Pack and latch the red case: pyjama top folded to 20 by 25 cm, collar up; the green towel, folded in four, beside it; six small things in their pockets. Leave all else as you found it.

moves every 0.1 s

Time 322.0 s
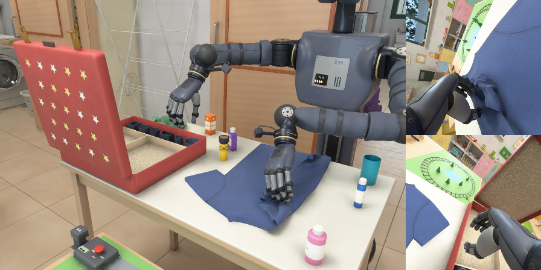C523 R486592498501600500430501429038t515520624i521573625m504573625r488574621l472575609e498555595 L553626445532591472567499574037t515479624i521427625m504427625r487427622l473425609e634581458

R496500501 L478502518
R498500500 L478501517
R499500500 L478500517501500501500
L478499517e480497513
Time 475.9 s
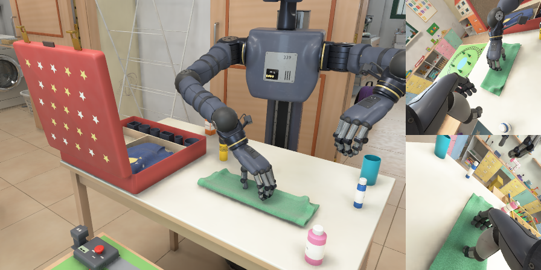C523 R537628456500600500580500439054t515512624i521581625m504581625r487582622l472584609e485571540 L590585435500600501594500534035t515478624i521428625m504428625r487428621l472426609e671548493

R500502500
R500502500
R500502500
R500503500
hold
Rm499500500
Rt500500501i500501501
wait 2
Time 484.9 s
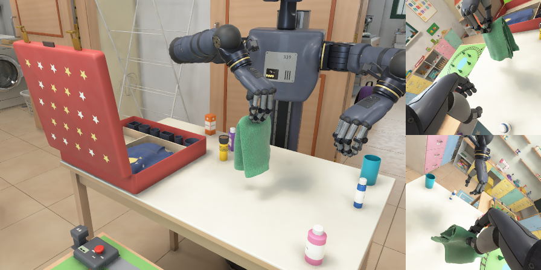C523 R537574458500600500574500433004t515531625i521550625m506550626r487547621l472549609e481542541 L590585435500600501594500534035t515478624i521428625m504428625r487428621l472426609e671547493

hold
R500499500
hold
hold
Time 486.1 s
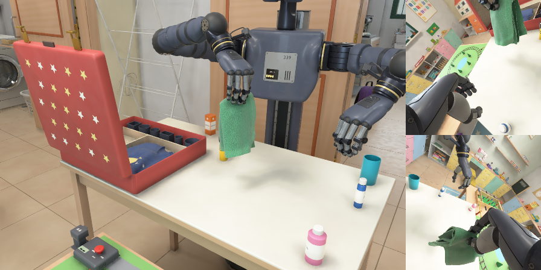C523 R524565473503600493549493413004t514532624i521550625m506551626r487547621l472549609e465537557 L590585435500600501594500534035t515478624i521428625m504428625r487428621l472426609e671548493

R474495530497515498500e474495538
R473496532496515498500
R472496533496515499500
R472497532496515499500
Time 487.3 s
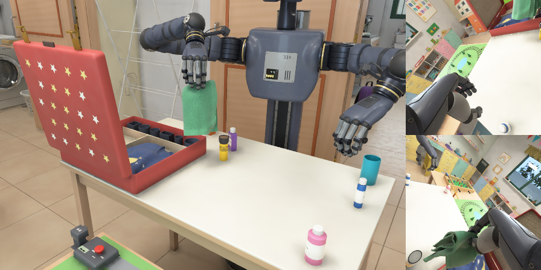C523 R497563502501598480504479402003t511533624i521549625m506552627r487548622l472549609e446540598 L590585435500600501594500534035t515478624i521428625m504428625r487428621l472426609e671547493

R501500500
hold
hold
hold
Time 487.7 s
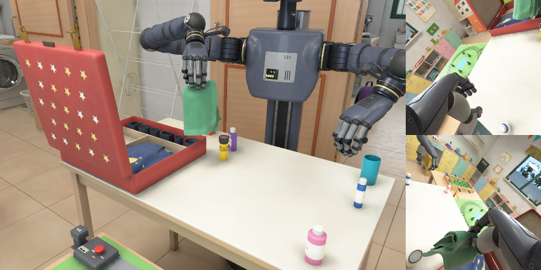C523 R498563502501598480505480402003t511533624i521549625m506552627r487548622l472549609e446540597 L590585435500600501594500534035t515478624i521428625m504428625r487428621l472426609e671547493

B500500497
B500500487
B500500472
R498500501 B500500457
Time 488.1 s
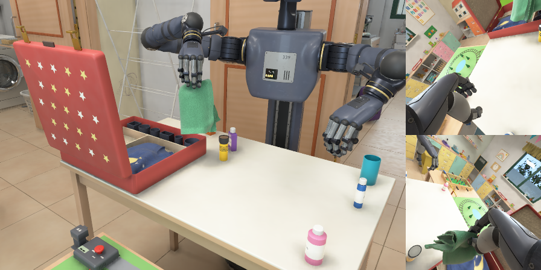C523 R493563507500598480499480402003t511533624i521549625m506552627r487548622l472549609e446540603 L581585435499600501596500528035t515478624i521428625m504428625r487428621l472426609e667547490

R497500502t509541480 L497499501 B500500446
B500500437
B500500431
L500500500 B500500427
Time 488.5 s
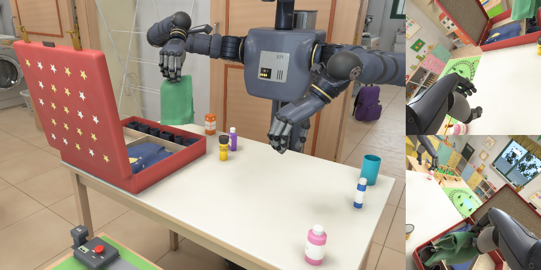C523 R475563527496598480480480404002t510533624i521549625m506552627r487548622l472549609e449540628 L548585439500600501600500509035t515478624i521428625m504428625r487428621l472426609e645547477

Ri497477488 B500500427
B500500430
B500500436
Rm499484491 B500500445
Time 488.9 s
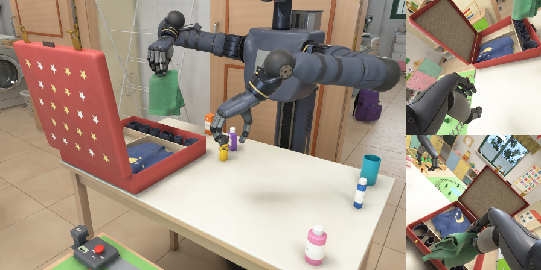C523 R462563552492598481461480410002t509534624i522549625m506552627r487548622l472549609e457540657 L515585451500600501599500489035t515478624i521428625m504428625r487428621l472426609e616547468

B500500456
B500500469
Re501496500 L502500499 B500500484
R501500498 L503500499
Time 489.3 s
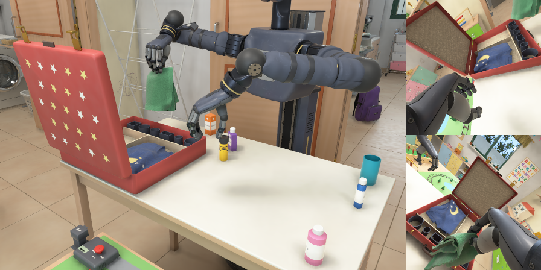C523 R458563562491598482454480414002t509534624i522549625m507553627r487548622l472549609e463539670 L503585457500600501598500481035t515478624i521428625m504428625r487428621l472426609e603547465

hold
hold
L499500500
hold
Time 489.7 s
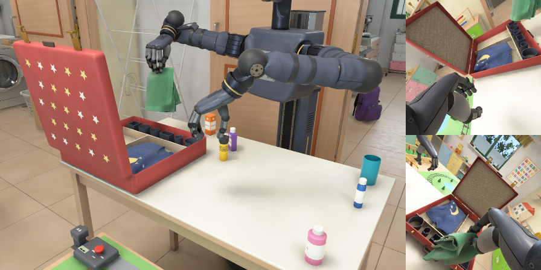C523 R458563561491598482454480413002t509534624i522549625m507553627r487548622l472549609e463539669 L504585457500600501598500481035t515478624i521428625m504428625r487428621l472426609e603548465

hold
hold
hold
hold
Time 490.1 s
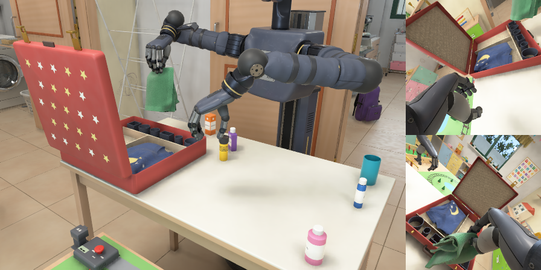C523 R458563561491598482454480413002t509534624i522549625m507553627r487548622l472549609e463539669 L504585456500600501598500481035t515478624i521428625m504428625r487428621l472426609e603548465

hold
hold
hold
hold
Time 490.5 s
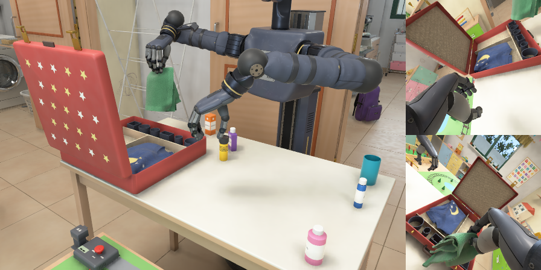C523 R458563561491598482454480413002t509534624i522549625m507553627r487548622l472549609e463539669 L504585457500600501598500481035t515478624i521428625m504428625r487428621l472426609e603548465

hold
hold
hold
hold
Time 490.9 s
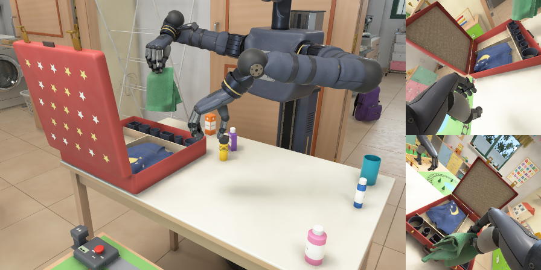C523 R458563561491598482454480413002t509534624i522549625m507553627r487548622l472549609e463539669 L504585457500600501598500481035t515478624i521428625m504428625r487428621l472426609e603548465

hold
hold
hold
hold
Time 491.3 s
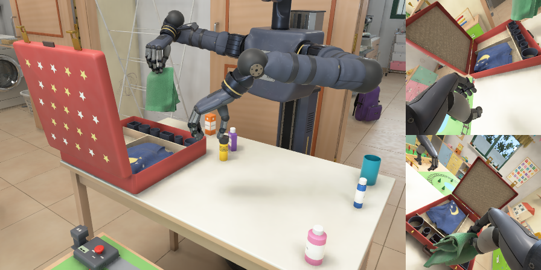C523 R458563561491598482454480413002t509534624i522549625m507553627r487548622l472549609e463539669 L504585457500600501598500481035t515478624i521428625m504428625r487428621l472426609e603548465

R498502506500501500500 L503499498500499500500
R495504513499502500500 L507499496500497500500
R492507519499503501500 L511498494500496500500
R490509521499503501500 L513497492499495500500
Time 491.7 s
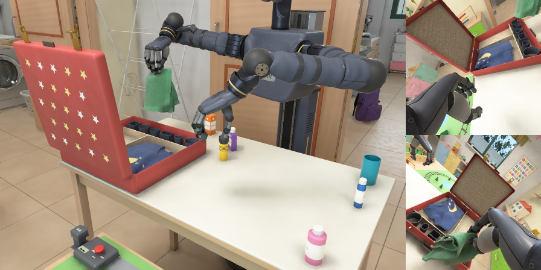C523 R456565567489598481452478415002t509534624i522549625m507553627r487548622l472549609e465541674 L507585454500600501599500486035t515478624i521428625m504428625r487428621l472426609e606548465

R489511521499504501500 L516497489499494500500
R488512519499504501500t511540480 L518498487500493500500
R488514516499504501500 L520499485500492500500
R488516512499504501500 L521500485500492500500
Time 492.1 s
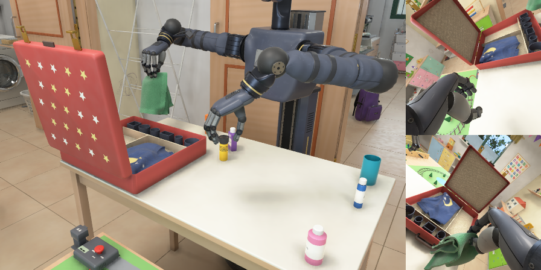C523 R450571574487597480447476418002t508534624i522549625m507553627r487548622l472549609e469545683 L515584449500600500600500497035t515478624i521428625m504428625r487428621l472426609e613548466

R487517507499504501500 L520500484500492500500
R486516503499504501500 L520500482500492500500
R487516499499503501500 L519500481500491500500
R489514494499503501500 L519500481500491500500
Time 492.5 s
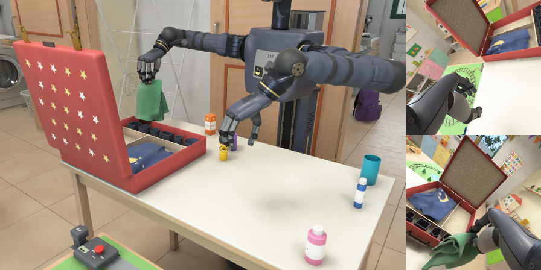C523 R445578575485597480443474422001t508534624i522549625m507553628r487548622l472549609e470548685 L524584441500600500600500509035t515478624i521428625m504428625r487428621l472426609e621549467

R489512489 L519500482500492500500
R487510484 L519501482500492500500e513498503
R486509481499500500500 L517502483500492500500e512498503
R485507479 L514502484499493500500e508498502
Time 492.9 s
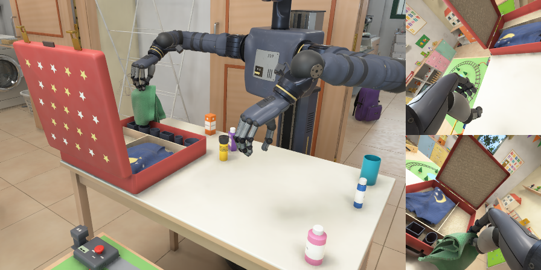C523 R439582568484596479443474423001t508534624i522549625m507553628r487548622l472549609e467549679 L531585433499600500598500521035t515478624i521428625m504428625r487428621l472426609e627548468

R485508480499500501500e490499481 L514502485499493499500e507500502
R485508480e491498482 L514502485500493500500
R485509481499500501500 L515502484500493500500
R486510481499500501500 L515501483500494500500
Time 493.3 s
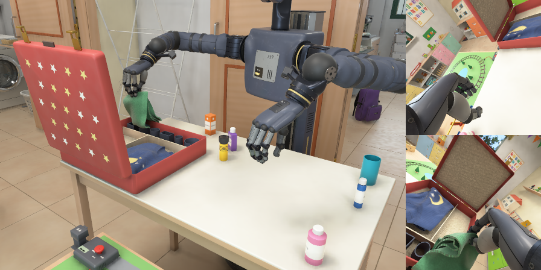C523 R432586559483596478443472423001t508534624i522549625m507553628r487548622l472549609e462549670 L538585426500600500595500531035t515478624i521428625m504428625r487428621l472426609e630549469

R486512481499500501500 L513501484500494500500
R486513482498500501500 L513502485500494500500
R486514482 L513502484500494500500
R487514482499500501500 L512502485500494500500
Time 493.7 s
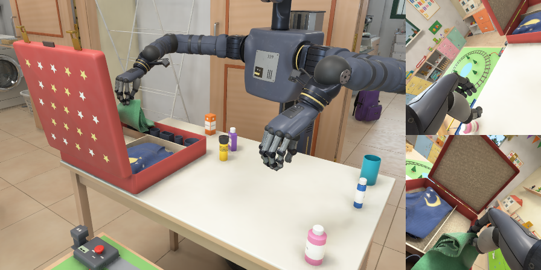C523 R426592551483596476443470423001t508535624i522549625m507553628r487548622l472549609e459551663 L543586420500600500592500540035t515478624i521428625m504428625r487428621l472426609e632550470

R487514482 L512502485500495500500
R487515483499501501500 L511502485500495500500
R487515483 L511502486500494500500
R487515483 L511502486500494500500
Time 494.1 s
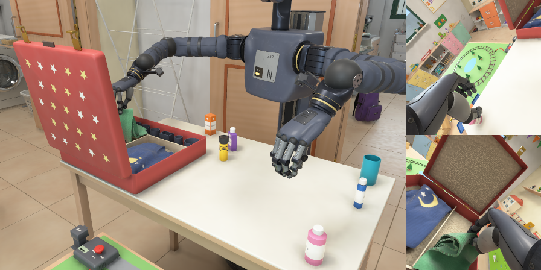C523 R420599543482595475443469424001t508535624i522549625m507553628r487548622l472549609e457555654 L548587413500600500588500547035t515478624i521428625m504428625r487428621l472426609e633550470

R488515483e497505481 L511503486500495500500
R488516484e497503480 L510503487500495500500
R488516484 L510504487499495499500e500499500
R488517484 L509504487499495499500
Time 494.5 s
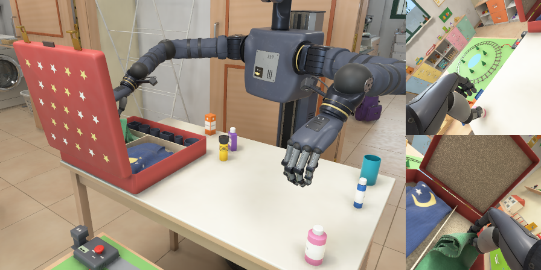C523 R415606536482595476443469424001t508535624i522549625m507553628r487548622l472549609e456557646 L553589407500600500584500554035t515478624i521428625m504428625r487428621l472426609e634550470

R488517484 L508503487500495500500
R488519485 L509504488500495500500
R488517484 L508503488500495500500
R489518485 L508504488500495500500
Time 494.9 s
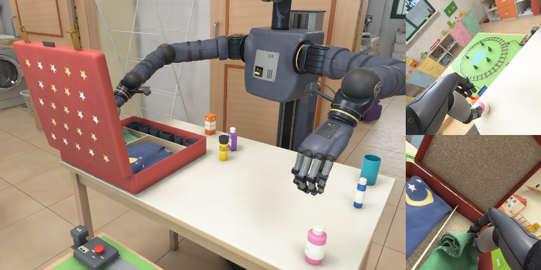C523 R410614529482595475443469424001t508535624i522549625m507553628r487548622l472549609e456560636 L556590402500600500580500560035t515478624i521428625m504428625r487428621l472426609e633550470

R489518485 L508504488500496500500
R488518485 L507503488500496500500
R488517484 L506503489500496500500
R488516484 L506504490499497500500
